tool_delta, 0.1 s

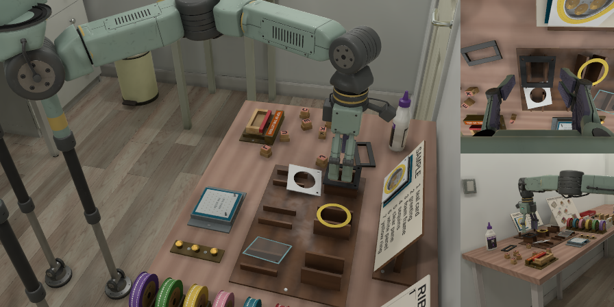R 192 617 761, 0 100 0, -31 0 -95, 80. Base. Camera 1391, -4 61 79, 100 7 0

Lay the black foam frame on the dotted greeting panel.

R501500502
